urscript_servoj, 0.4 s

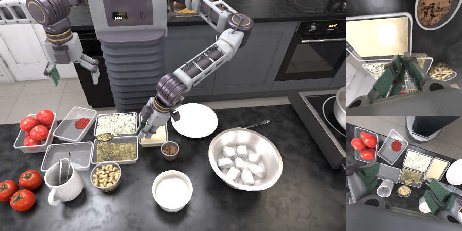R joints 98 41 -81 97 -82 104 -123, 564 -157 292, 0 0 -100, 0 100 0, 112. L joints 79 34 -86 84 100 -68 -32, 628 39 84, -2 -44 -90, 98 18 -11, 11. Torso joints 418. Camera 1179 84 761, -68 8 -73, 10 99 1
servoj([1.7115, 0.7236, -1.4081, 1.6980, -1.4330, 1.8085, -2.1422]) # right
rq_move(0) # right
servoj([1.3781, 0.5870, -1.5075, 1.4582, 1.7386, -1.1815, -0.5654]) # left
rq_move(230) # left
set_torso([0.418])

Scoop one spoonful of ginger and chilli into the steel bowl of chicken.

servoj([1.3824, 0.6101, -1.4978, 1.4650, 1.7454, -1.1948, -0.5709]) # left
rq_move(255) # left
